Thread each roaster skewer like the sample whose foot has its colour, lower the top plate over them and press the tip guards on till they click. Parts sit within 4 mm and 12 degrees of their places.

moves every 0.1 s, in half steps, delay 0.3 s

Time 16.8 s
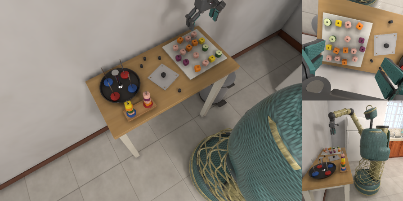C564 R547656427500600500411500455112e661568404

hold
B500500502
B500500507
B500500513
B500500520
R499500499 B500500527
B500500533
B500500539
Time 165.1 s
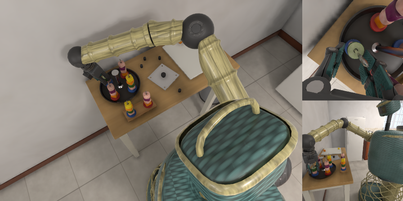C564 R420704388512598518583500445044e531620376

R516400510e522460485
R546432530500502500500e547472506
R576470554e573482525
R592496566499504499500e586490532
R595506566499504499500e584496531
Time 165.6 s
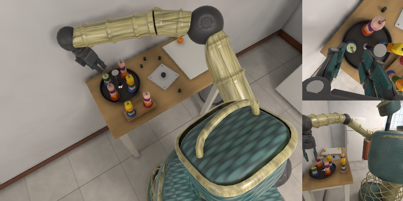C564 R423679389512598518583500445039e535610372

R592510563500504500500e584500528
R592510563500504500500e583504527
R592514563e581506525
R590516562499504499500e578508522
R590516562e577510518
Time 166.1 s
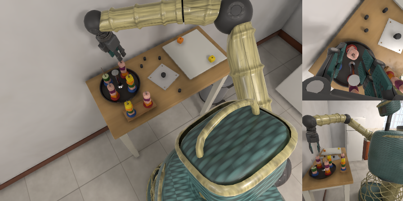C564 R448678406512598518581501442039e558607379

R589518563501504499500e575512517
R589520563501504499500e574514515
R589522563500504500500e572514511
R589524560500504500500e571518510
R589524560e568520510
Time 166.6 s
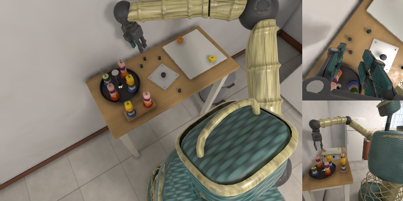C564 R473683424513598517579500439039e580610385

R588528562501504499500e567520509
R588530562e562522507
R589532560500504500500e561524506
R587534559500504500500e558524503
R582538556500504500500e551528505
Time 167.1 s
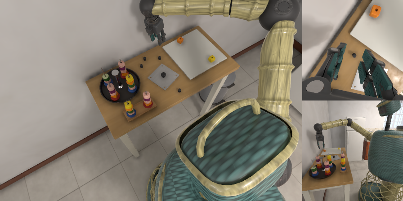C564 R498690441514598517577500437039e600615388

R575540552e545528505
R562542543501502499500e537526505
R547540532501502499500e526524505
R527534518e514520505
R511526508500502500500
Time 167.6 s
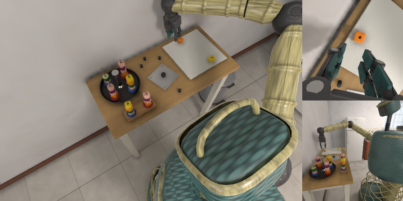C564 R521701457514598516575500434039e615622389

R503512503
hold
hold
hold
R500500500
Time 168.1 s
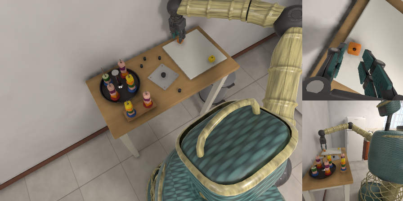C564 R526708460514598516574500433039e619627390

hold
R501506499500498500500
R501518496500494500500
R503528497500494500500
R501534499
R500532500e500518508
R499524499
R500514500
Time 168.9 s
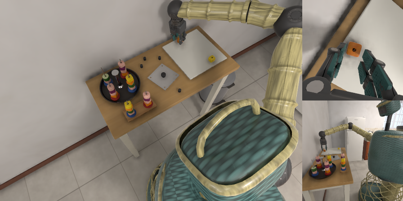C564 R527712460514598516577500436039e620628390

hold
hold
R499500499500500500489
hold
hold
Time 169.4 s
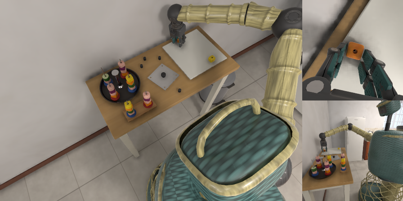C564 R527717460514598516577500436039e620631392

hold
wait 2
R500480500
R499458499
R489432492e497472489
R473416482e487466488
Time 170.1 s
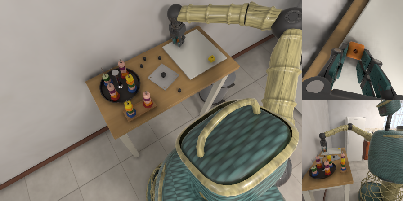C564 R527717460514598516577500436030e620631392

R451420467e471462489
R433432455e457462492
R420446448e448466494
R417456445e442470494
R415464441e440474496
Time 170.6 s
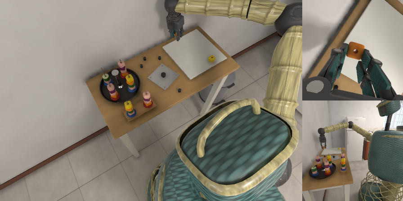C564 R521699456514598516577500436030e617623389

R415468441e438474496
R413472441e433476494
R411476440e432480493
R411480440e431484492
R413480441e429484490
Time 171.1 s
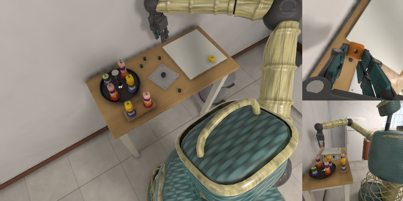C564 R498688441514598517576500436030e601614387

R411482440e425486489
R411482440e423488487
R411484440e423490485
R411486440e422492483
R410488438e419494480
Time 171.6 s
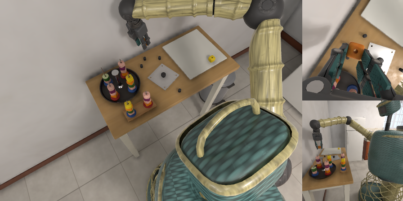C564 R474682424514598516577500436030e581609385

R411490437e419496478
R411492440e419498475
R411492440e417500473
R415494441e420502471
R420496445e426506470
